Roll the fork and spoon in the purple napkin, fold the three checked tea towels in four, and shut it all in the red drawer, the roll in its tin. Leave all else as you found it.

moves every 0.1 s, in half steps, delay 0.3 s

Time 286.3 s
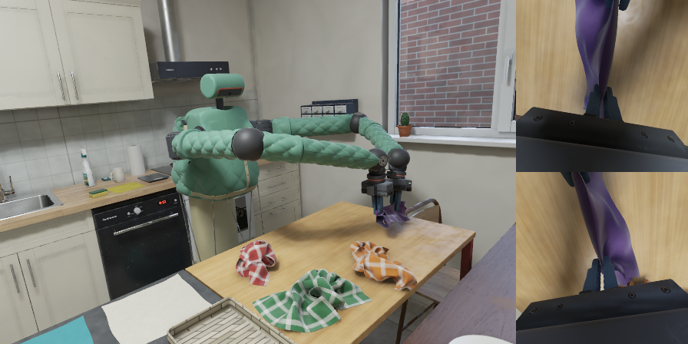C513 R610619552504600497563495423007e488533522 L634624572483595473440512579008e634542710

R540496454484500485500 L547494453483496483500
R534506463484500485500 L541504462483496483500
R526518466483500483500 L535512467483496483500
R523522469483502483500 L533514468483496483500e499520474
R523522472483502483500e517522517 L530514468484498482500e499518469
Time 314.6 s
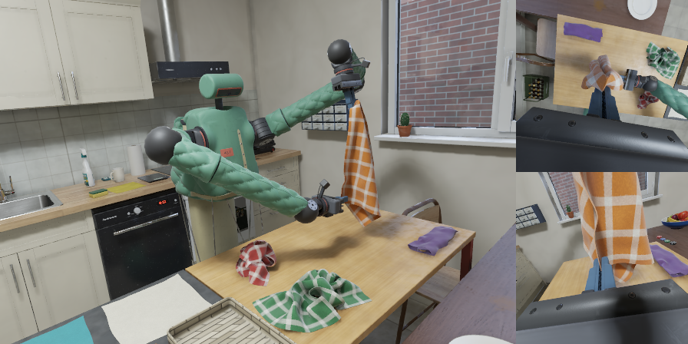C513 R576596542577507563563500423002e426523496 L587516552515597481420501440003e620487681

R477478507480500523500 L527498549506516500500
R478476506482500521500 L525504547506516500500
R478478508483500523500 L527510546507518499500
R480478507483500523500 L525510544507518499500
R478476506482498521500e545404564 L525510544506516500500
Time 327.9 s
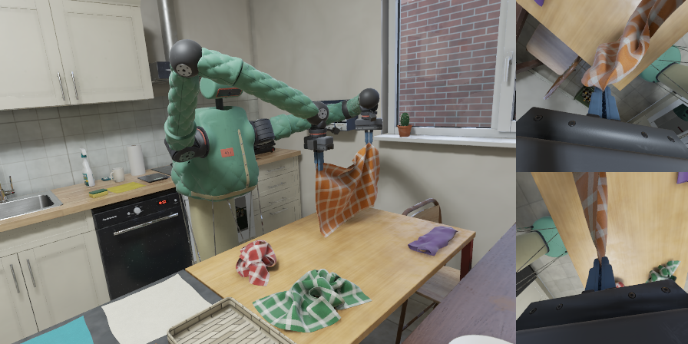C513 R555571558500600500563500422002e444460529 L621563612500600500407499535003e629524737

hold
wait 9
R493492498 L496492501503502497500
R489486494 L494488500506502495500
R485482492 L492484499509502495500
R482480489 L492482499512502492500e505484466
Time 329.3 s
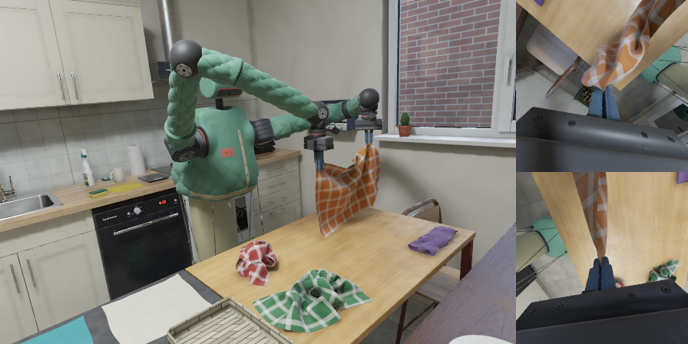C513 R555571558500600500563500422002e444460529 L621563612500600500407500536003e629524737

R479476489 L492478499516502491500e505478463
R477472486e487498498 L492476499518502490500e506474455
R474468483 L489474499519504488500
R474468483 L490472501519504488500
R476470484 L490472498519502491500e500466455
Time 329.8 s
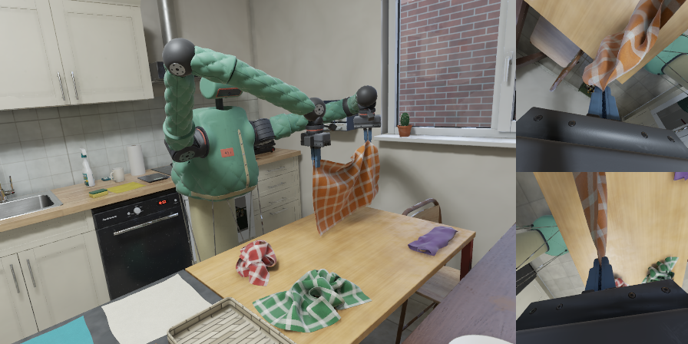C513 R552567556500600500563500422002e439459529 L620560612505599509407502537003e629521732

R476470484 L490474498519502491500e496452456
R478474487 L492476499516504491500e493452461
R482478489 L492480499513504491500e494462466
R485482492 L494484500510502494500e495470473
R489484494 L494486500507500496500e495472476
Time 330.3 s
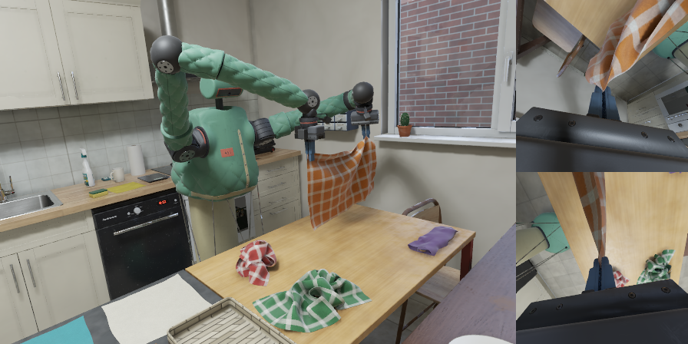C513 R546558551500600500563500422002e430456528 L618553611516595528409503540003e629511722

L496492501503500497500
hold
hold
hold
L497496500
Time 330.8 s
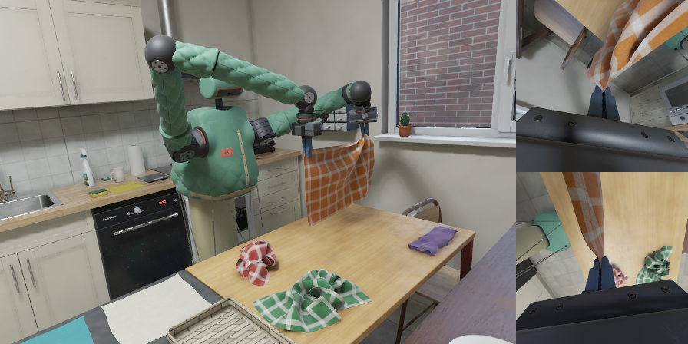C513 R543556549500600500563500422002e426456528 L617550611520592534409505542003e627502718

hold
R494496500
R494496500 L494496500
R494496500
hold
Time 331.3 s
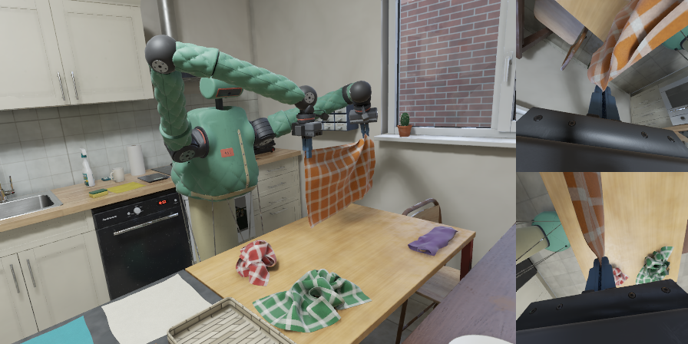C513 R544556549500600500563500422002e426456528 L617551611520592534409505542003e627503718

hold
hold
hold
hold
hold
hold
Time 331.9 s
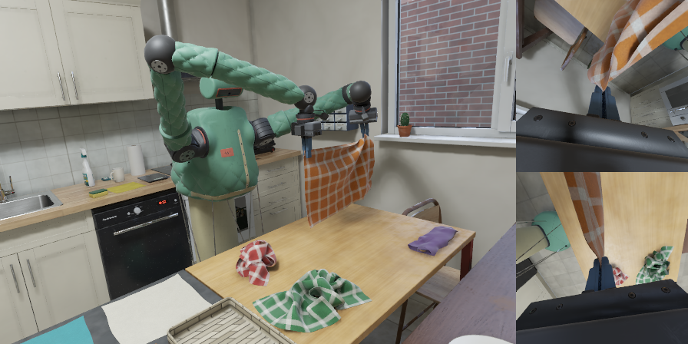C513 R543555549500600500563500422002e425456528 L617551611520592534409505542003e627502717

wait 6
R496502501 L497504500498498501500e501498489
R496506501 L497512500498498504500e499494493
R497508500498498501500 L497518500497496505500e499496493
R497510500 L499524498497494505500e502502493
R499516498 L499532498495494510500e505512493
R499520498 L499538498494492511500e507522496
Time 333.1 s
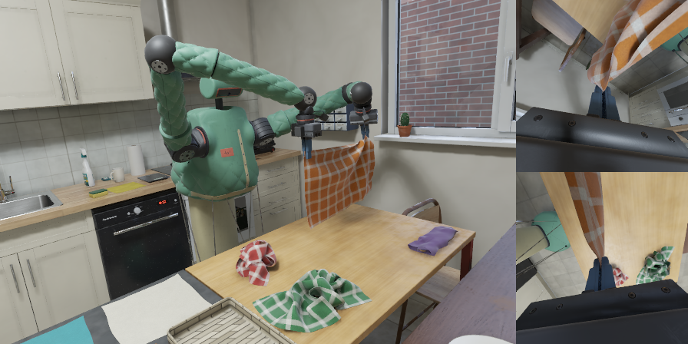C513 R543557549500600500563500422002e426456528 L617553611518593533409503541003e627502718

R497522500 L499542498494492511500e509528498
R497520500 L499544498494492511500e509530498
R497520500 L499542498494492511500e509528498
R499522498 L500544497494490511500
R505526490501500502500 L505542490496492511500
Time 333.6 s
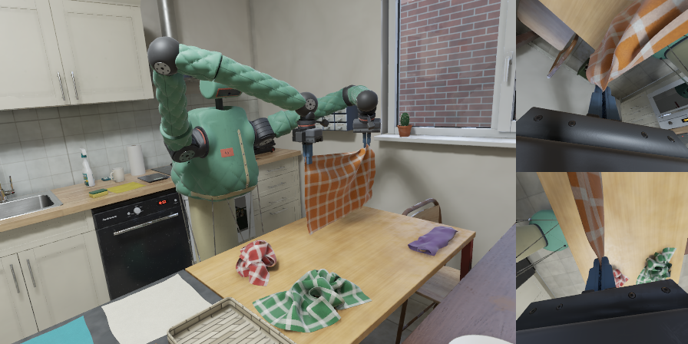C513 R544562549499600499564500423002e428457527 L618563610507595530406496534003e628505720

R511534482504500502500 L512540484499494511500
R514536477505500503500 L517540477502494511500
R516538476505500503500e541538483 L517542477502494511500
R514536480504500505500 L517540480502496511500
R514534480504500505500 L517540480501496510500e507516462
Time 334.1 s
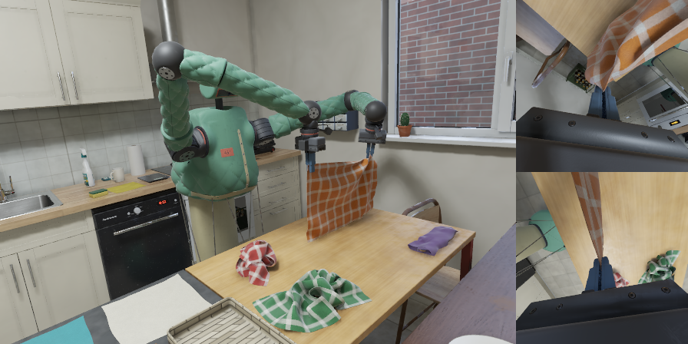C513 R546570546498600501564502423002e432461524 L620575608495596527405487527003e629511720

R517534477505500503500 L520536477499496508500e506514455
R520536469504500502500 L522534473500498506500
R523538466503500503500 L522536470501500504500
R523536466504500505500e540566473 L523536469501500504500
R523536469505500503500e535582464 L523534469501500504500
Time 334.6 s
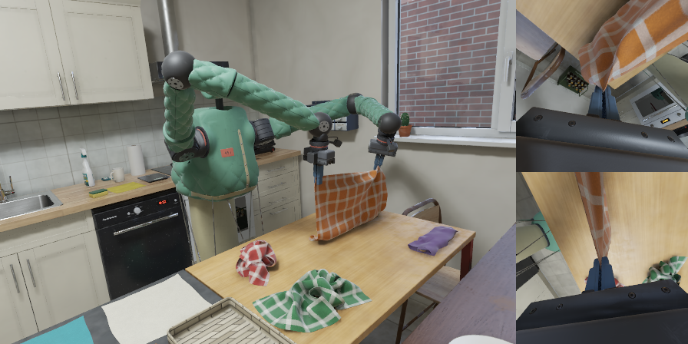C513 R551580540494600506563508423002e439470520 L626587601484595528405477523003e631516713

R520536469504500502500e536574471 L522534470498500504500
R520536469503500503500 L522534470498500504500
R522534470503500503500 L522534473501500504500
R525534470504500502500 L523532472501500504500
R525536468504500502500 L525534470
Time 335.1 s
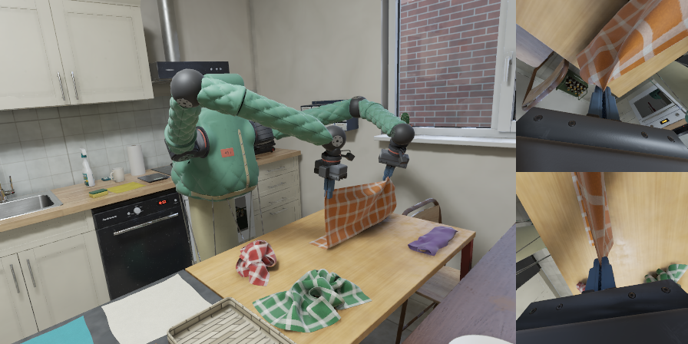C513 R558591530491599510563513423002e446484514 L633598593480594529407473523003e632520703

R525532465503500503500 L525528468498500501500
R528524462 L525522468
R529520461501500502500e549548505 L526516466499500498500
R528520462e551548506 L525516468497500497500
R528520462501498502500e551552506 L526516466
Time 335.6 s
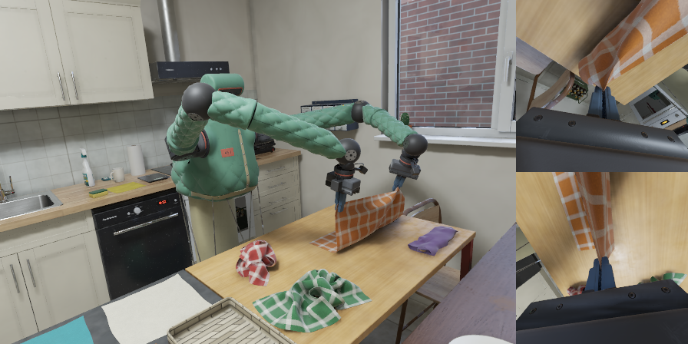C513 R566601521488598513562518424002e454495512 L640607584476593529408469523003e632526692

R529520461 L526518466497500497500
R531522459501500502500 L528520465
R529518461 L528518465497500497500
R529512461 L526510463
R529502461 L528500465497500497500
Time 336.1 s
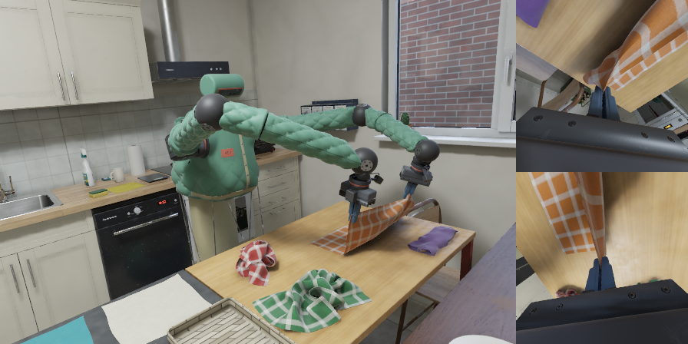C513 R575607511487598515563520425002e462504513 L648613575477594527407471523003e631529682

R529498461 L529494464
R529496461 L528496465497500497500e484520424
R529500461500500500500 L526498463e480518419
R529498461 L526498463
R525500468 L523498469497500497500
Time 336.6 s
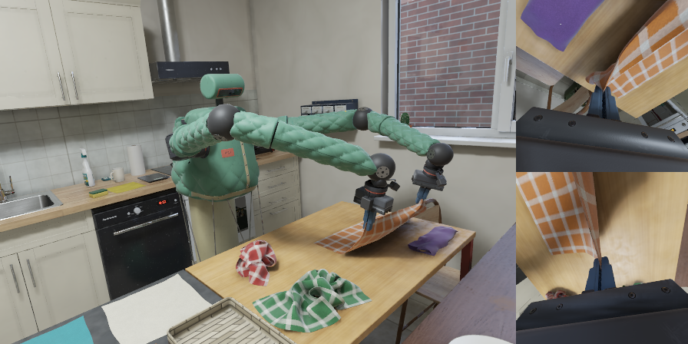C513 R584610500486598515562521424002e471512514 L656615564479594526407472524003e629533671

R519498473 L520496474
R513496481 L514494482
R507496486 L508496488
R502496493 L503496495
L499496498
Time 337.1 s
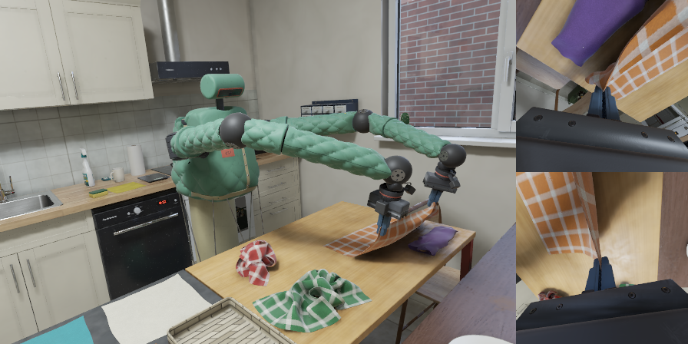C513 R591611491486598516562521424002e479520518 L663616556480595524406474524003e626535660

R497496500
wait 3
R499496496499500498500e531528518 L496496501499500498500
R503496492496500495500
R508496488495500494500 L498496501497500497500
R510498484492500494500 L498496501496500495500
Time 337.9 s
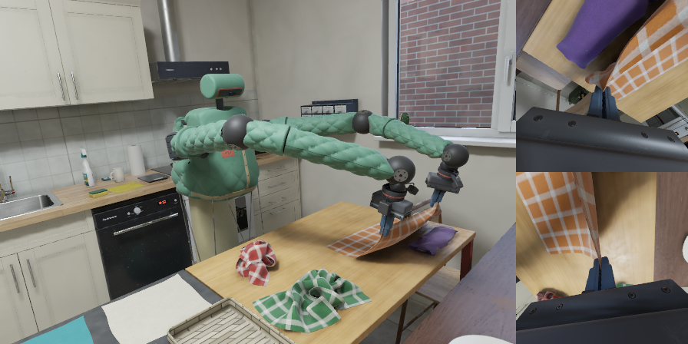C513 R593611489486598515562520424002e481521519 L665616554480595524406474524003e625536657

R513498478491500492500 L500496500496500495500
R513494478489500491500 L497494500496500495500
R496492495489502491500 L494490505495498494500
R479488518491502492500 L489486512495498494500
R470486532492500491500 L486482518495498494500
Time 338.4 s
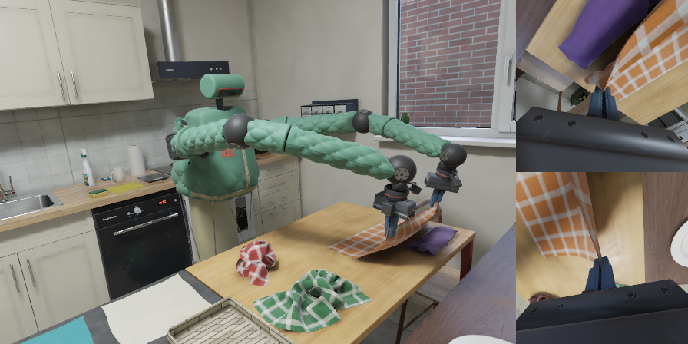C513 R596611485491599510563513423002e482521520 L665616554483596521406477525003e626535659

R468484533492500491500 L485482516495496494500e501500504
R468486533492500494500e479494489 L486484515495496494500e500498503
R470488532493500495500e478508484 L488486513495496494500e500500503
R471490531493500495500 L488486513495496494500
R471488531493500492500 L486486515495496494500
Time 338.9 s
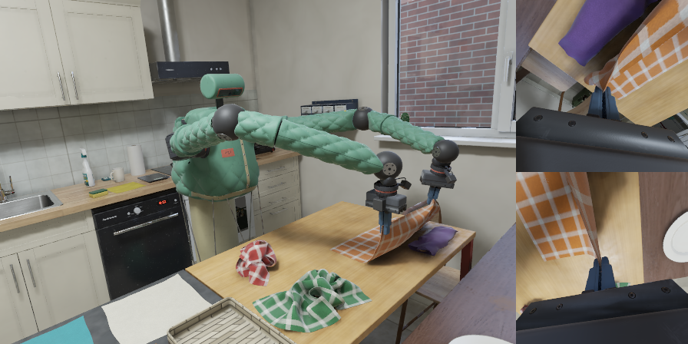C513 R592609489500600501563501422002e473511516 L663613557487598516404484524003e628532667

R470496532491500492500 L480494520495496494500
R471504534489500491500 L478502527493496495500
R471508534489500491500 L477506528493496495500
R470510532489500491500e486510491 L478508527496496495500
R471510531489500491500e484522485 L477510525496496495500e502506511
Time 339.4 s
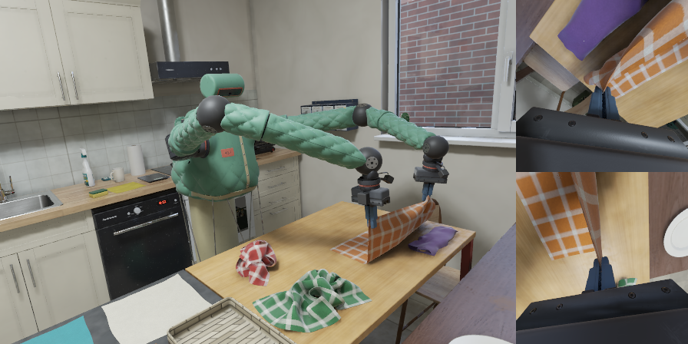C513 R586607497505600495563493422002e463504513 L660611560492599511403490521003e630529676

R471512531489500491500e489518488 L476508524496496495500
R471510531489500491500 L477506525495494494500
R472510532489500491500e493514492 L478510527495494494500
R475514530489500491500e490532485 L480514526
R477520525489500491500e497532487 L483516523499496498500
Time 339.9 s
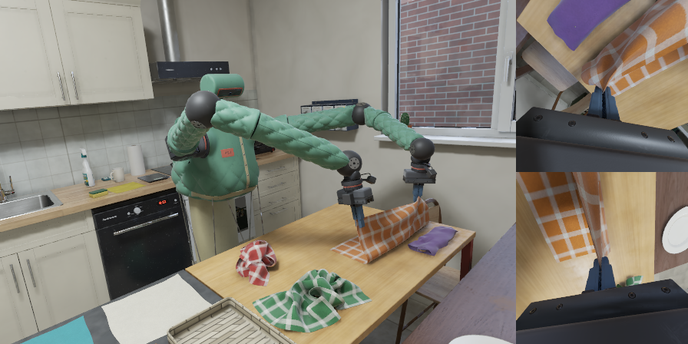C513 R578610506514598483561478424002e455500510 L654614568496600505402495518003e632528687

R479524521488500489500e499534487 L482518519499496498500
R479526521488500489500e495544483 L483520520499496498500
R479524521488500489500e499540487 L483520520499496498500
R480520523486500491500 L483518520499496498500
R482520521486500491500 L485518519
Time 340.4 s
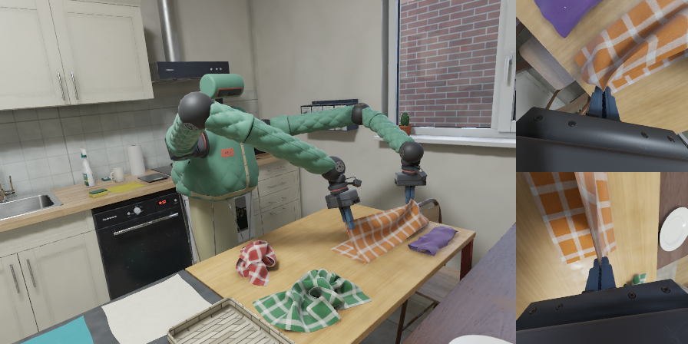C513 R573615514522594473559465427002e450502508 L649619574499600502401499514003e633529695

R485514519491500492500 L488514516499498498500
R488512513495500494500 L489510512499498498500
R489508509496500495500 L492504509499498498500
hold
L496498501
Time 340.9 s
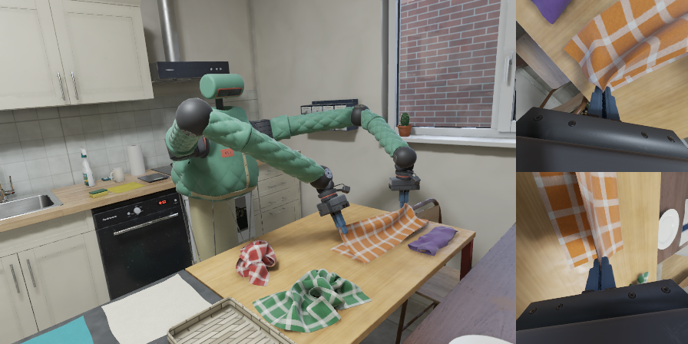C513 R569622520530588463556453432002e449506506 L646625579500600501401500511003e634531700

hold
hold
hold
hold
hold
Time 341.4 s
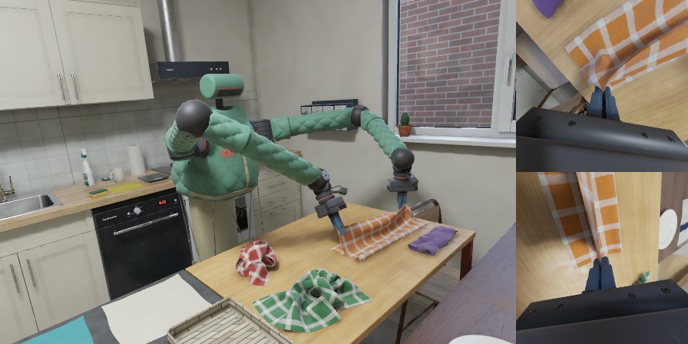C513 R568623521531587462555451432002e449507505 L645626580500600500401500510003e634532701

hold
R496502501496500498500 L497498503499500498500
R496506501493500495500 L494502502497500500500
R494508502492500494500e509528495 L494506502494500500500
R491510502492500494500e501540489 L495510504494498500500
R490516504491500492500e498550486 L494514505493498501500
R491520502488500489500e504552489 L491516505490500501500
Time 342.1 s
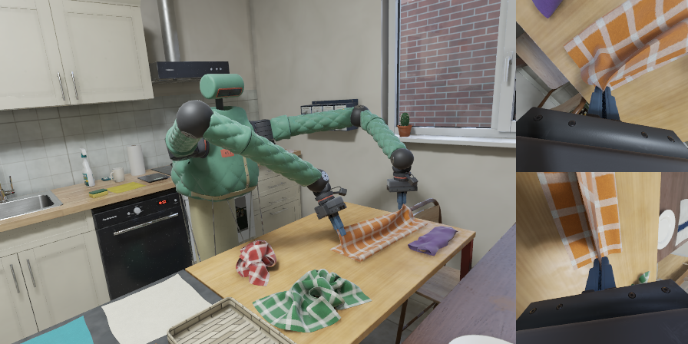C513 R568624521532586461555449433002e449508505 L645626580500600499401500511003e634532702

R491522502487500488500e510548494 L490518506489500499500
R491520505485500489500 L490518506490500501500
R491520505485500489500 L491518505490498501500
R493520504485500489500 L491516505490498501500
R491516502488500489500 L491514505490500501500
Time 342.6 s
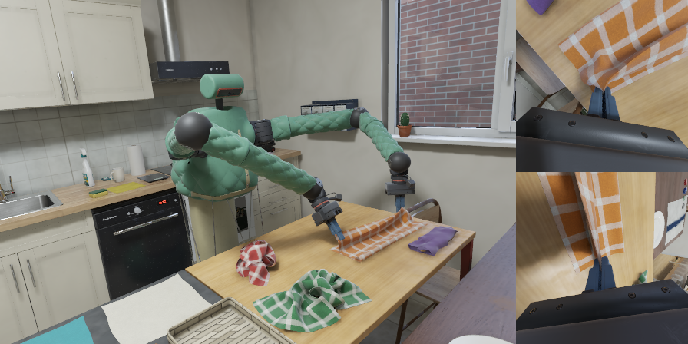C513 R566628521538580453550440438002e447517503 L643630581499600492401500510003e634535707

R491512502491500492500 L493510504492500499500
R493508501492500494500 L494506502494500500500
R494506502 L496504501497500500500
R496502501497500497500
hold
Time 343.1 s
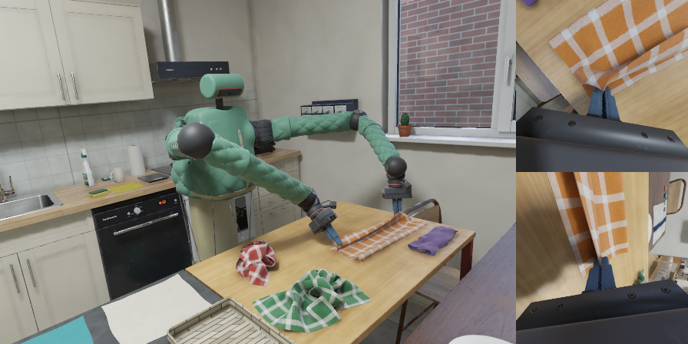C513 R565634522546569444544427447002e449524502 L641636582498598482400500509003e634539712

hold
hold
R497494500500500500510 L497498503499498498510
R500492497500500500515 L497498503499498498520
R502490496
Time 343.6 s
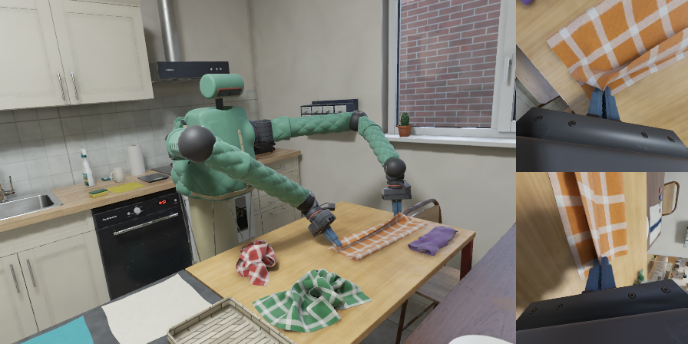C513 R565635523547566442542425449002e449526501 L641637582498598481400500510003e634540712

R500490497500502500514 L496496498500500500511
R500492497
R500492497
hold
R496494501500500500505 L497494503500500500504
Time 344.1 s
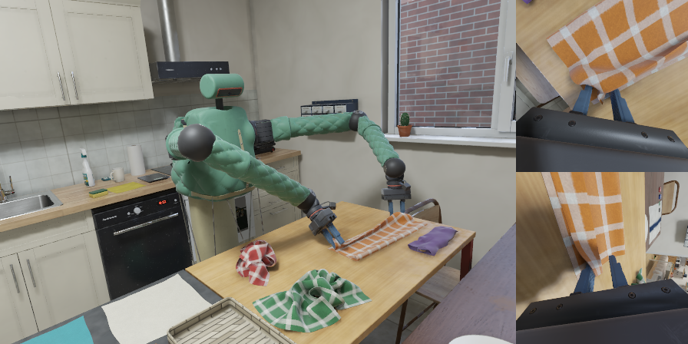C513 R565634522547567442542425448026e449525501 L641637582499598480400500509034e634540713

R488490511e508498503 L497482505e501496489
R483484520e505494503 L497468505e500490494
R479482524e501494502 L497460505e500490497
R477482525500500500505e500496500 L498460507500500500504e500494497
R479480524e500496500 L499460508e500494497
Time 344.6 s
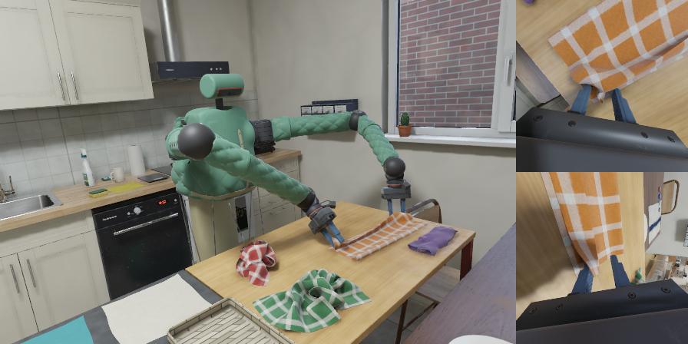C513 R564632523547567442542425448031e449524502 L641636583499598481400500509038e634539713

R483482526501498502500e503494503 L500462506500502500500e503494495
R499480530506490510500e514478509 L505468496502512499500
R519476534510482520503 L509472486506524498500
R529472536510476526500 L512474484507530496500
R529474536510476526500 L512476484507530496500
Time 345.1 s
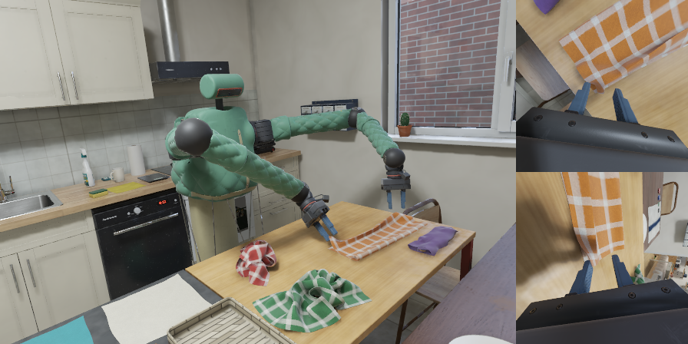C513 R560628530547568443544427448036e447521502 L641626584498598480401500510042e633535717

R527472537511476525500e538456528 L512474484507530496500
R526472536511476525503 L512472484506530495503
R525472537511476525500 L512472484506530495500
R526470536511476525500 L511472482507530496500e500492449
R527470537510476526500 L514474482509530495500e499490448
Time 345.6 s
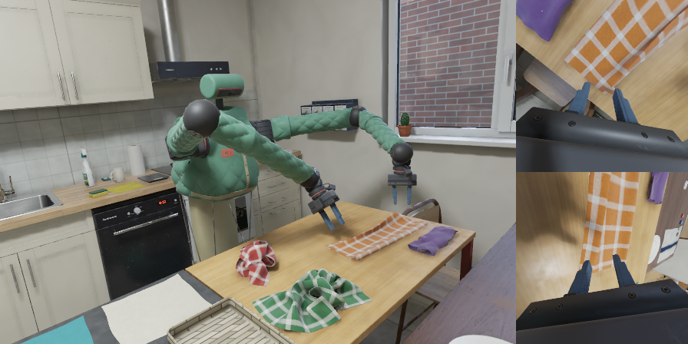C513 R568622539540582460569444454042e454508507 L646620580497599487407502537042e634533710

R526472536510478526503 L514476482506530495500e499494450
R525474537511478525500 L512476484507530496500
R525470534511476525500 L514472485507528496500
R523470536511476525500 L512472484506530495500
R521472533510478523500 L512474487506528495500
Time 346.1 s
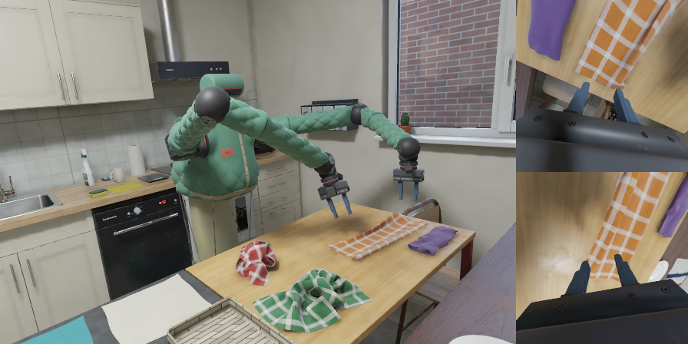C513 R576615549525594475589468467045e463498515 L650614575498600494421502562045e633530702

R514482522508486515500e533516513 L506482489505518496500
R502492509e521512508
R496496501e511516501 L497496500500500500500
L497496503
R496498498 L497496503500500500503
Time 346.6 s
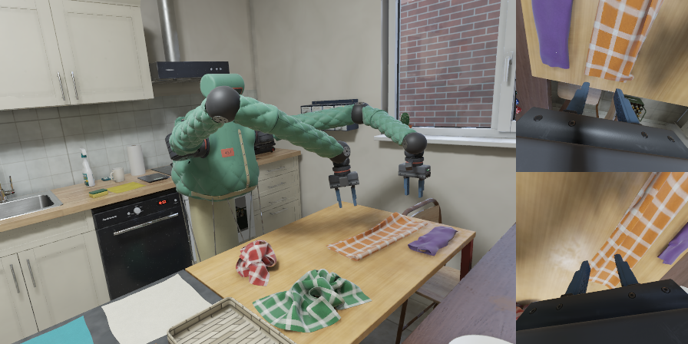C513 R582609556511599487597487482045e470498519 L653609571501600500437501577045e633528695

R492502494498496501500 L495502504
R486508491500490503500 L492506507500500500504
R482512486503488503500 L489508509
R479514482503486503500 L485510510500500500503e499504490
R473518476504480505500 L482516513e501508492
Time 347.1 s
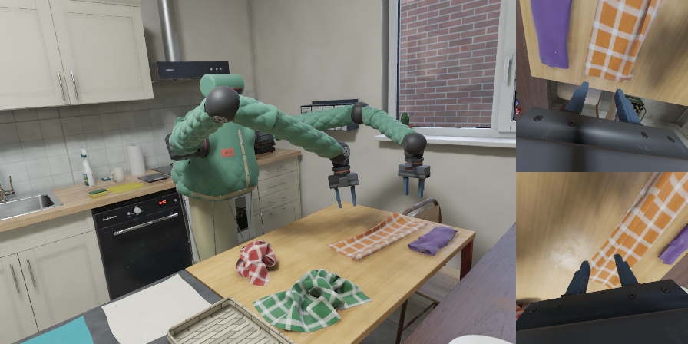C513 R581610556511599487598487483045e470498519 L653610572500600500437500577048e633528695

R469522471504476505497 L480518517500500500503
R467524468504476505500 L480520520
R466528471504474507500 L480520520500500500503
R467526468504474507500 L482522519
R466526471504476507500 L482522519500500500503
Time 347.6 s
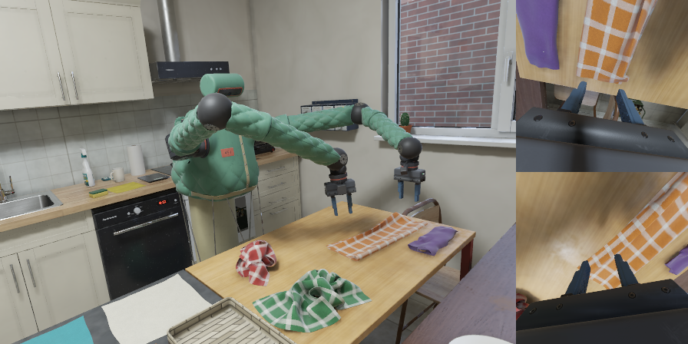C513 R576615550509599491600491499045e464503513 L650614575500600500437500577055e633529698

R464526468505474506500 L480522520
R468524470504474505500 L480520520
R471522473502478506500e491528489 L482518516
R474518480502482506500 L485514513500500500503e501510489
R481512485503488503500 L488510511e501506486
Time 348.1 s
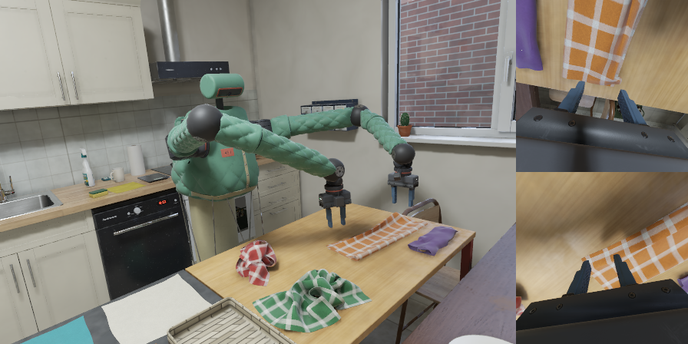C513 R567623542504600497597497523042e456511507 L646621580500600500437500577061e634532703

R484508488501492502500 L491504508
R491502492500494500500 L493500504
R496500498500498500500
hold
hold
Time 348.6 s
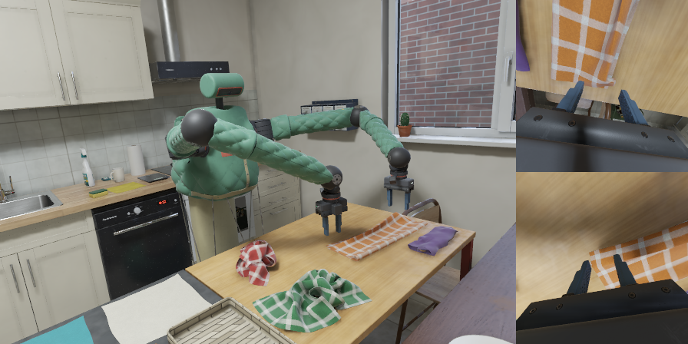C513 R561628536500600499593500537042e452515505 L642625583500600500437500577064e634533705

hold
hold
hold
R498496501
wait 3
R496502501500500500497 L498502501
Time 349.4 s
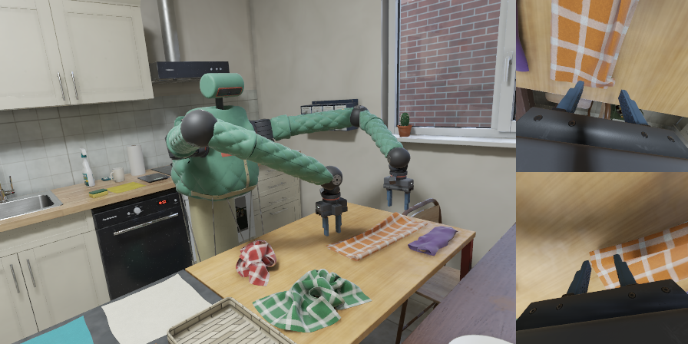C513 R561628536500600500593500538042e452515504 L642625583500600500437500577064e634533705

R497510503 L497508500
R498514501500498500500 L497514500
R498518501 L497516500
R497522503500498500500 L496522501
R498526504500498500500 L496526501
R500524503500498500500 L496524501
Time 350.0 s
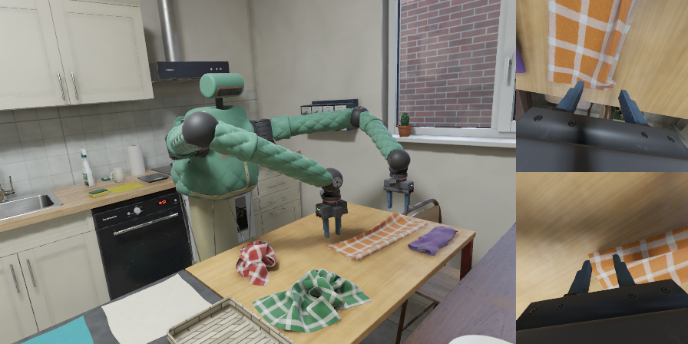C513 R561631536500600500592500539039e453516504 L642628583500600500437500577064e634534705

R497520503500498500497 L497518500
R497516503500498500500 L497514500e500510473
R497510503 L496510501
hold
R496500501
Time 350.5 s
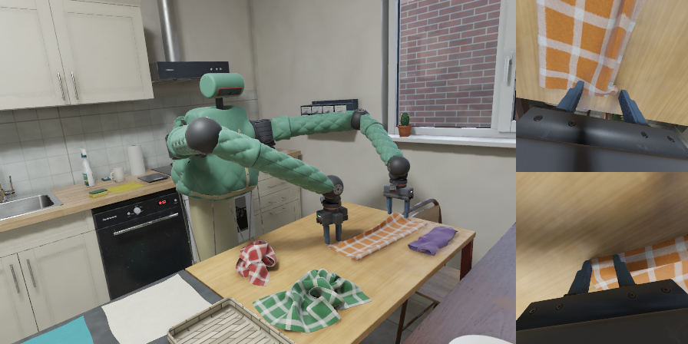C513 R562638537500600500592500540036e455521504 L642635583500600500437500577064e634537704

L498496501
hold
hold
hold
L497496500500500500490
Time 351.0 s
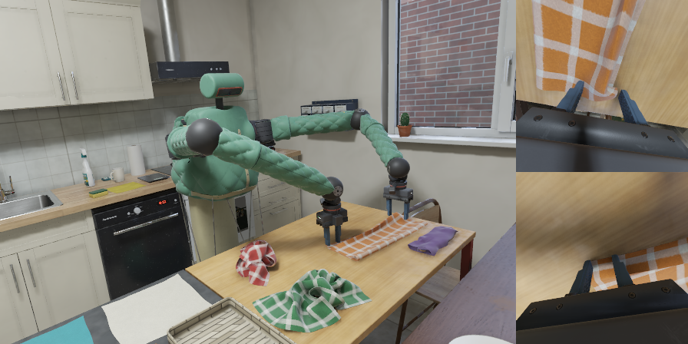C513 R562639537500600500591500541036e455522504 L642636583500600500437500577064e634537703

hold
hold
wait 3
L496496501502500499490
hold
L497496500
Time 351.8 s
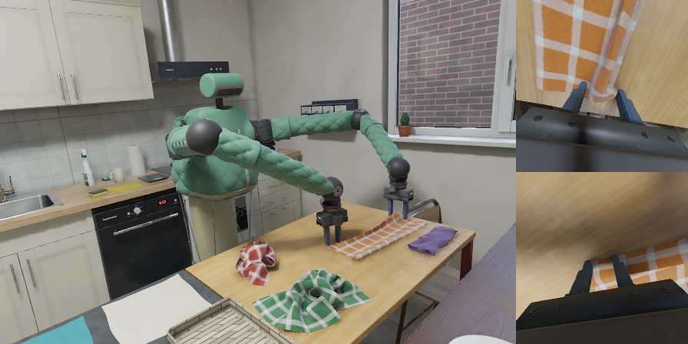C513 R562639537500600500591500541036e455522504 L642636583500600500437500577054e634537703

hold
L498496501500500500490
hold
hold
hold
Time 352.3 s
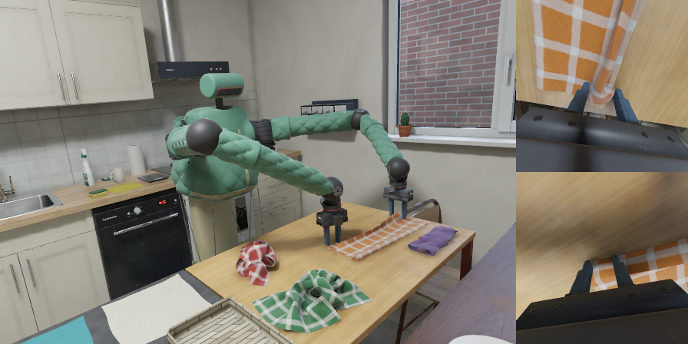C513 R562639537500600500591500541036e455522504 L642636583500600500437500577035e634537703

L497496500500500500490
hold
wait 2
L497496500500500500490
hold
hold
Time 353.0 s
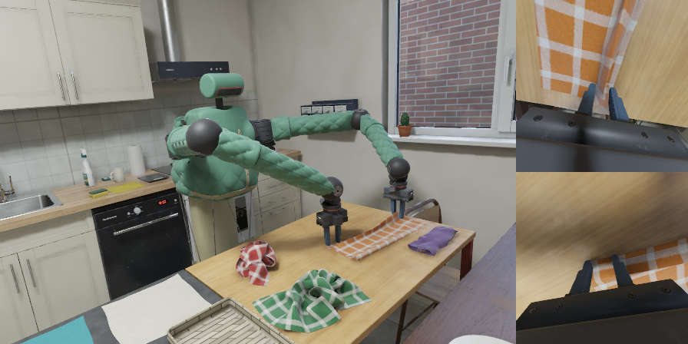C513 R562639537500600500591500541036e455522504 L642636583500600500437500577024e634537703

hold
L497496503500500500493
L497496503500500500493
L497496500500500500495
hold
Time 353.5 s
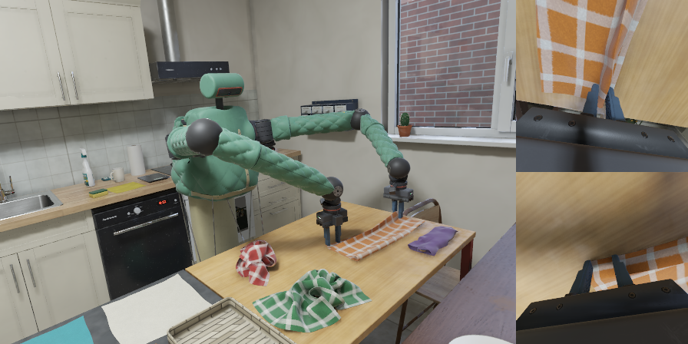C513 R562639537500600500591500541036e455522504 L642636583500600500437500577014e634537703

hold
hold
hold
hold
hold
